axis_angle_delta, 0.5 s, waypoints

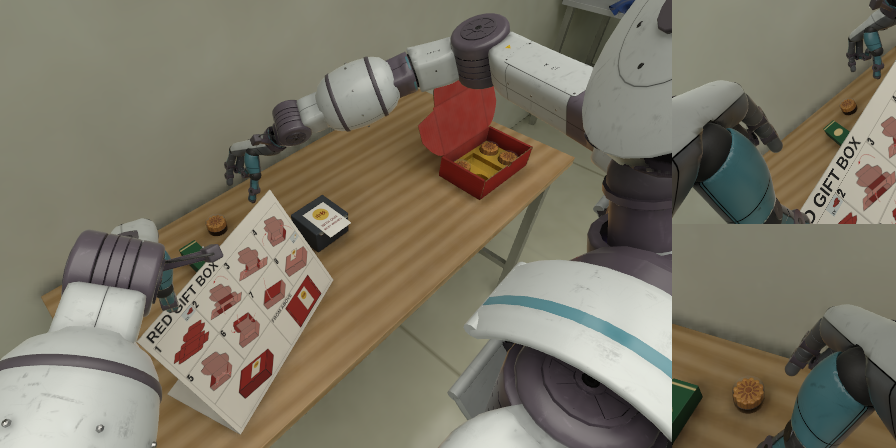R 904 13 934, -1 42 -91, 100 -1 -2, 54, tips 22 6 154, 22 107 155, 9 54 92. L 594 355 1144, 17 -4 -99, -95 25 -17, 50, tips 21 -10 153, 21 -106 155, 9 -54 92. Base. Camera 87 440 1697, 50 -48 -72, -71 -70 -4

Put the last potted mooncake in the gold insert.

right position: 3.0 7.1 -5.7; rotation: 0.18 -0.66 0.73 1.0; gripper: 4.5; thumb: 0.0 0.9 -0.1; index: 0.0 -0.7 -0.1; middle: 0.0 0.0 -0.2
left position: 0.0 0.0 0.0; rotation: -0.94 -0.15 -0.31 0.1; gripper: 5.0; thumb: 0.0 0.0 0.0; index: 0.0 0.0 0.0; middle: 0.0 0.0 -0.1
base: 0.0 0.0 0.0
